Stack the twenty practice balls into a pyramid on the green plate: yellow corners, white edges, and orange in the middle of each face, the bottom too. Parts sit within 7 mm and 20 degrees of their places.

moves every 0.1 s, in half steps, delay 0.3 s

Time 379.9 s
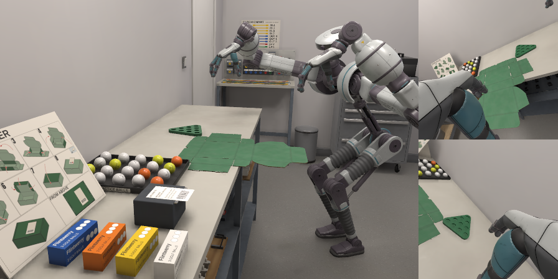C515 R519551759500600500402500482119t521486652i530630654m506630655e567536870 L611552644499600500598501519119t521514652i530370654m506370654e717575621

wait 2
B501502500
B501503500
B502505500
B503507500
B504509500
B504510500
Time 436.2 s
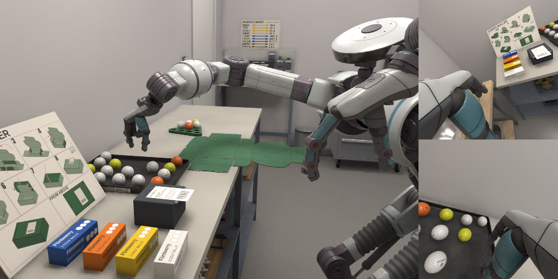C515 R431598576500600501420500560030t521524653i522593655m509555593e523537651 L560552402499600500598501519119t521514652i530370654m506370654e666574379

R491524449498486502500e487512469
R494520475
hold
hold
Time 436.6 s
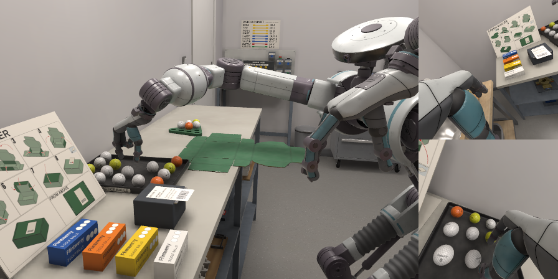C515 R427602556500600501414500550030t521524653i522593655m509555593e517538636 L559552401499600500598501519119t521514652i530370654m506370654e666574379

hold
hold
R504522500500498500500
R506540501t500501500i500498500
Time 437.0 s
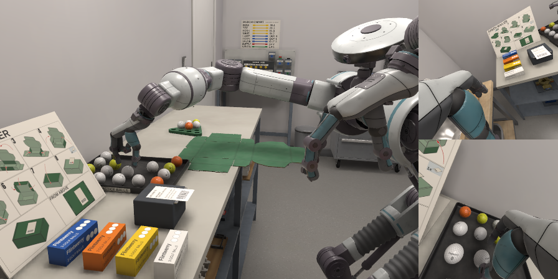C515 R426605553500600501412500548030t521524653i522593655m509555593e517540635 L559552402499600500598501519119t521514652i530370654m506370654e666574379

R504544500t500505500i500495500
R500526500t501508500i501491500
R500512500t500510500
Rt500500501i500498500
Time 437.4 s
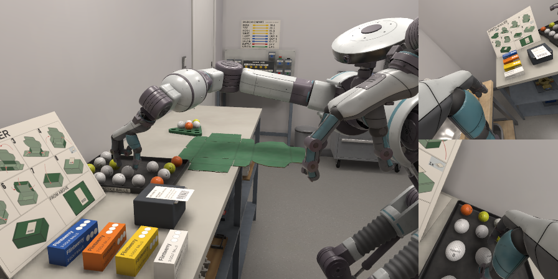C515 R427609553500600501412500547030t521524653i522592655m509555593e516542635 L560553401499600500598501519119t521514652i530370654m506370654e666574379

Rt500501500i500496499m500500499
Rt501505498i501492498m500499496
R500488500t501510498i501490498
R502472504t501510498m500500496e505482507
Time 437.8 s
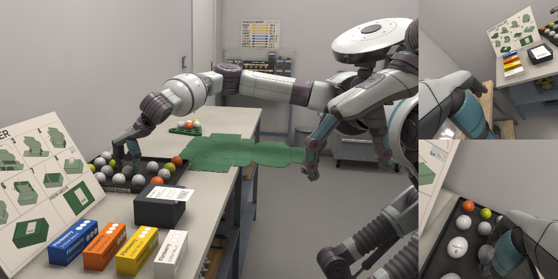C515 R427612553500600501412499547022t521529654i522587655m509555593e516544635 L560552402499600500598501519119t521514652i530370654m506370654e666574379

R510452525498496500500t501511498i501490498m500500496e513472533
R519444554498492500500m500500496e526474563
R528450585500486500500m500500496e539482594
R533460602500482500500m500500496e550488609
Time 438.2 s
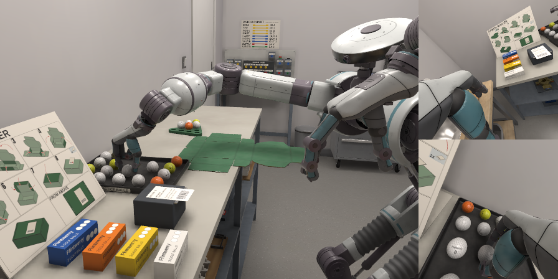C515 R427610553500600501412499547021t521529653i522586655m509554589e517542636 L559553402499600500598501519119t521514652i530370654m506370654e666574379

R536472610500480500500e558494614
R538480612500480498500m500500496e566500615
R540484612500480498500e572508613
R539488614498482498500e576512608
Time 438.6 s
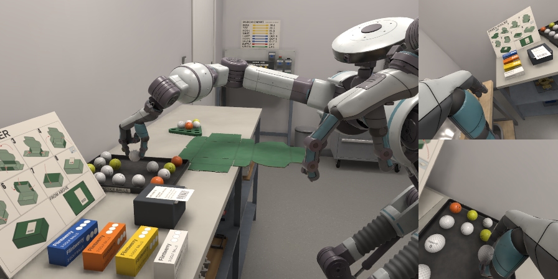C515 R432600568499600500408499539021t521529653i522586655m509554584e524538652 L559552402499600500598501519119t521514652i530370654m506370654e666574379

R537490614498482498500m500501498e581514602
R537494614500480498500e583520596
R537494614500480500500e586526590
R537496614500480500500e590524585
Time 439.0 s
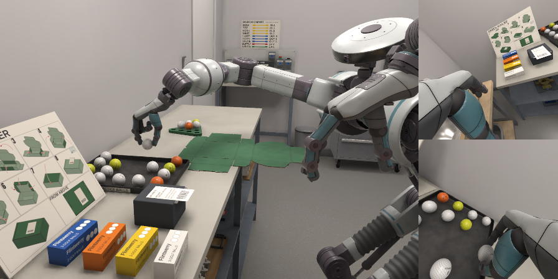C515 R440596590499600500403499526021t521529653i522586655m509554580e538539675 L559553401499600501598501519119t521514652i530370654m506370654e666574379

R537500614500480498500
R538498612500480498500
R537498614498482500500
R537500614500482500500
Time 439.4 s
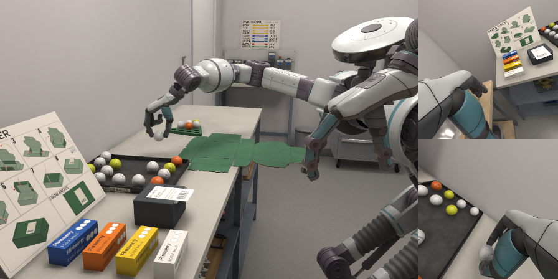C515 R448595613499600500401499512021t521529653i522586655m509555579e555544693 L559552402499600500598501519119t521514652i530370654m506370654e666574379

R537500614500480500500
R538500612500480498500
R537504614500480498500
R537504614500480500500
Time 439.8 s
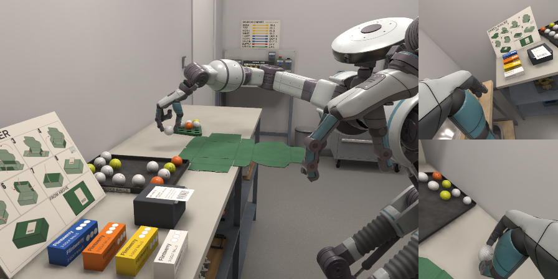C515 R456595636499600500400499499021t521529653i522586655m509555579e574550707 L559553402499600500598501519119t521514652i530370654m506370654e666574379

R537504614500480500500
R537504614498482500500
R537506614500482498500
R537506614500480498500
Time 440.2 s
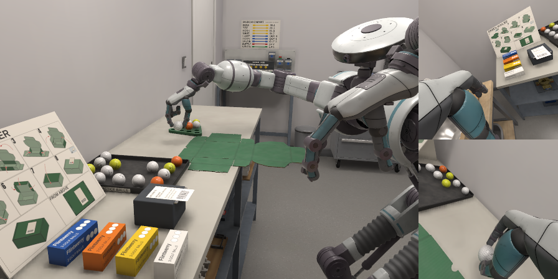C515 R463596659499600501401500484021t521529653i522586655m509555579e591556714 L559553402499600500598501519119t521514652i530370654m506370654e666574379

R536506612500480500500e547522510 Le502498500
R536508612500480500500e541522508 Le496502500
R536508608500480500500e532518505
R533510602500482498500e524508504
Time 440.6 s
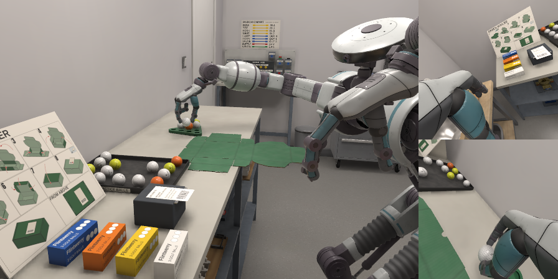C515 R471597682500600500404500471021t521529653i522586655m509555579e604560718 L559552402499600500598501519119t521514652i530370654m506370654e666574379

R527510581500484498500e514506501
R518510560502486498500
R509504531502490500500
R503502512
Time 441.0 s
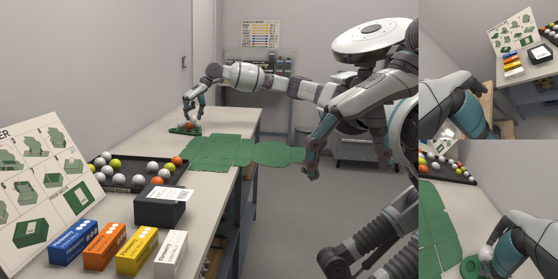C515 R479599703499600499409499458021t521529653i522586655m509555579e612564720 L559552402499600500598501519119t521514652i530370654m506370654e665575379

hold
hold
R500500498
R502514498
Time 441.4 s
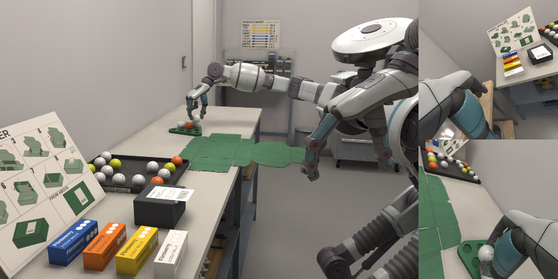C515 R481600712499600500413499451021t521529653i522586655m509555579e613564720 L559552402499600500598501519119t521514652i530370654m506370654e665575379

R504536498500500498500
R506552499t501505499i501495499
R502548500t500499500i500499500
R500534502i500501500
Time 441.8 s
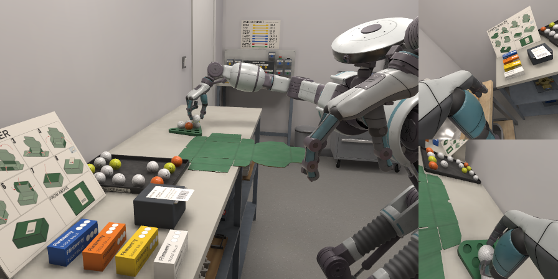C515 R481601711499600500413499451021t521529653i522586655m509555579e613564720 L559552402499600500598501519119t521514652i530370654m506370654e665575379

R498520502
R500512502t500499500i500501500
Ri500502500m500500501
Rt500495500i499506500m500500502
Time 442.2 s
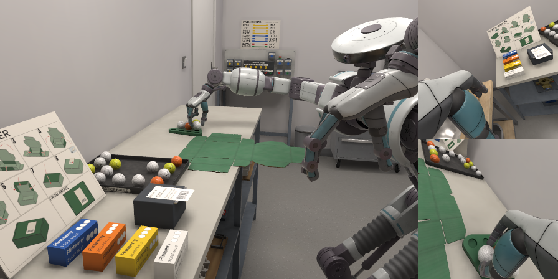C515 R482610712500600500413500451024t521527653i522587655m509555579e614565720 L559552402499600500598501519119t521514652i530370654m506370654e665575379

Rt500496500i499506500m500499507
R500494500i499504500m500500507
R500480498i500501500m500500508
R496464484m500500507
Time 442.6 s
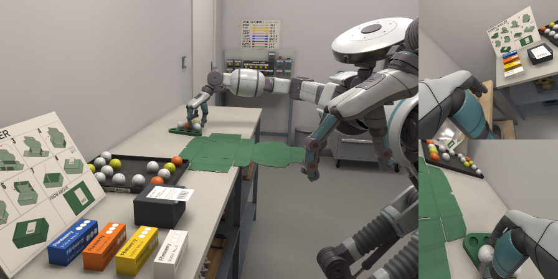C515 R482611712500600500413500451027t521526653i522590655m509555579e614565720 L559552402499600500598501519119t521514652i530370654m506370654e665575379

R490454457m500500506
R483454428500502500500
R479464406
R476474393500502500500
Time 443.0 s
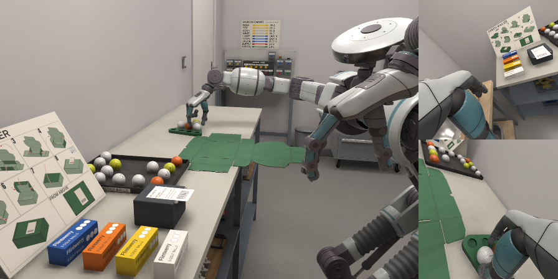C515 R482608711500600500413500452031t521523653i521593655m509555589e614565720 L559552402499600500598501519119t521514652i530370654m506370654e665575379

R474484389500502500500
R472486387500504500500
R474492387
R474492387498502500500
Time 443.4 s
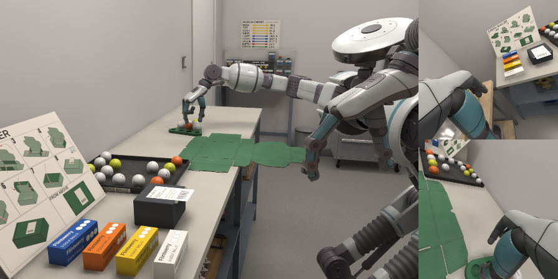C515 R478600694500600500412500453031t521523653i522593655m509555592e609562719 L559552401499600500598501519119t521514652i530370654m506370654e665575379

R476496389498502500500
R474496389500502500500
R474496387500502500500e444476481 Le500502498
R474498387
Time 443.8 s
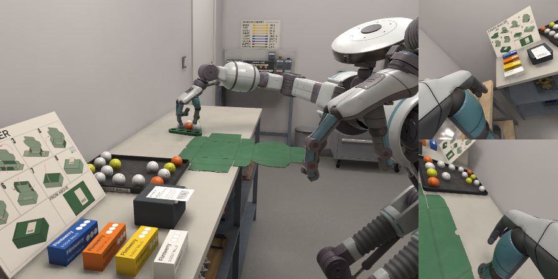C515 R472598671501600501411501455031t521523653i522593655m509555592e601560717 L559552402499600500598501519119t521514652i530370654m506370654e665574379

R473498381498504502500
R472498375
R474506387500504500500
R474504387
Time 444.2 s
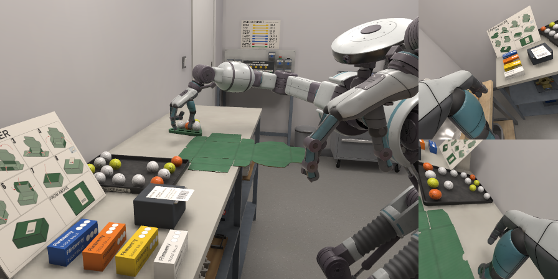C515 R467598650501600500410501456031t521523653i522593655m509555592e590556714 L559553402499600500598501519119t521514652i530370654m506370654e665575379

R474504387500502502500
R474504387500502502500e428474455
R474506389e428472451
R474506389500504500500e425474445
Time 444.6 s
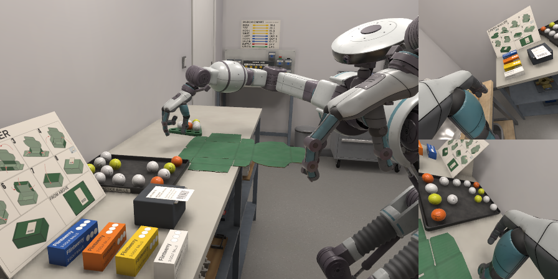C515 R461598626501600501409501458031t521523653i522593655m509555592e574551707 L559552402499600500598501519119t521514652i530370654m506370654e665574379

R474508389e425480441
R474508387e426480435
R476512387498502502500e430482433
R476512391498504502500e432484429
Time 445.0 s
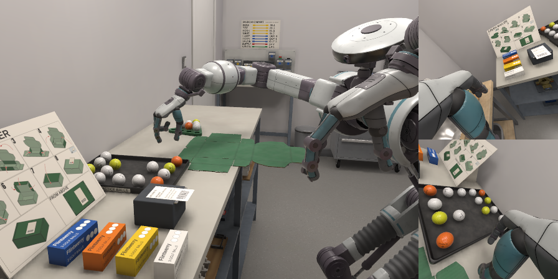C515 R456599603501600501408501460031t521523653i522593655m509555592e559546697 L560553402499600500598501519119t521514652i530370654m506370654e665574379

R476512395
R480516412500502502500
R484520432500502502500
R492518459
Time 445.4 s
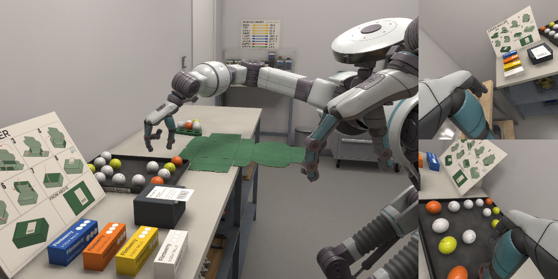C515 R451601581501600500408501462031t521523653i522593655m509555592e544542683 L559553402499600500598501519119t521514652i530370654m506370654e665574379

R496508482
hold
R500498502500500500500
hold
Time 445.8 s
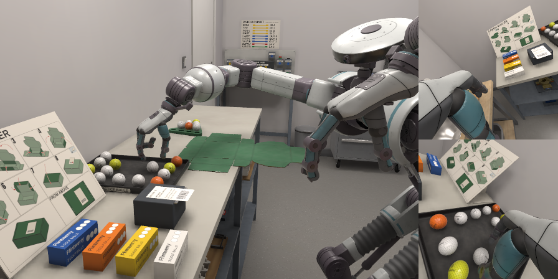C515 R447605566501600500407501463031t521523653i522593655m509555592e535542672 L559553401499600500598501519119t521514652i530370654m506370654e665575379

R500500500
R500504500
R500524502e500506502
R500542502t500501500i500498500e500510502
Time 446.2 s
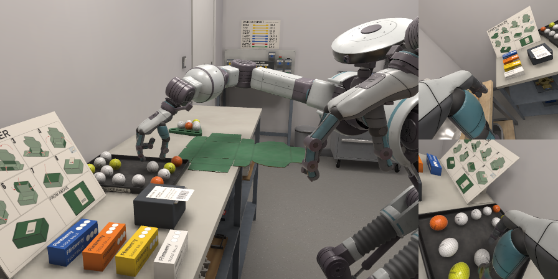C515 R447604566501600500407501463031t521523653i522593655m509555592e535542672 L559552402499600500598501519119t521514652i530370654m506370654e665575379

R500544502t500505500i501494500
R500530502t500508500i501491500
R498508500498500502500t500511500i501490500
Rt500504500i500495500
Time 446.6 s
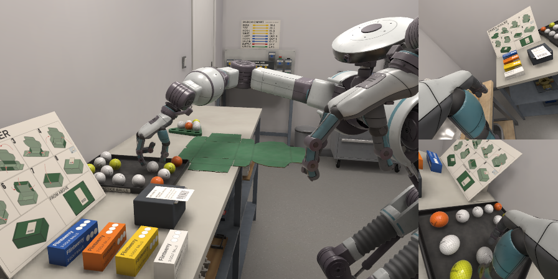C515 R447610566501600500407501463030t521523653i522592655m509555592e535543672 L560553402499600500598501519119t521514652i530370654m506370654e665574379

R500502500t500501499i500497499
R500500500t501505498i501493498m500500497
R500488500t501510498i501490498m500499496
R499472506
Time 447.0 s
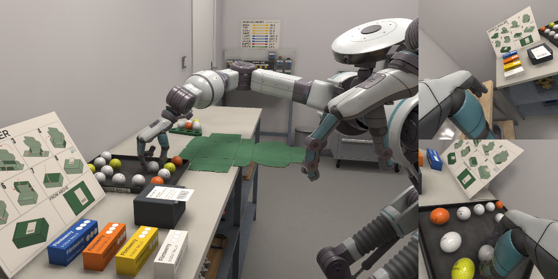C515 R447612566500600500407500463022t521528654i522587655m509555592e535544672 L560552402499600500598501519119t521514652i530370654m506370654e665575379

R503456530500504500500t501511498i501490498m500500496
R506448561500508500500m500500496e534482539
R509454591500514500500i502489498m500500496e549484555
R512464608500518500500m500500496e556494562
